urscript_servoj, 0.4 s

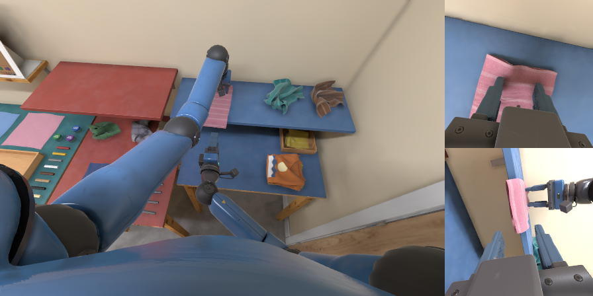R joints -55 0 98 -77 -56 -14, 503 82 1129, 99 2 -10, 10 0 99, 51. L joints -12 54 48 -4 -84 13, 775 90 1148, 33 1 -94, 3 -100 0, 49. Torso joints 844. Base. Camera 97 7 1754, 51 6 -86, 11 -99 0
servoj([-0.9676, -0.0025, 1.7109, -1.3502, -0.9723, -0.2379]) # right
rq_move(117) # right
servoj([-0.2012, 0.9449, 0.8451, -0.0734, -1.4590, 0.2266]) # left
rq_move(122) # left
set_torso([0.844])
set_base([0.000, 0.000, 0.0000])

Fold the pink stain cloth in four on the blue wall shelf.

servoj([-0.9419, 0.0555, 1.6372, -1.3554, -0.9527, -0.2246]) # right
servoj([-0.1999, 0.9468, 0.8314, -0.0707, -1.4540, 0.2238]) # left
set_base([0.000, 0.000, -0.0001])
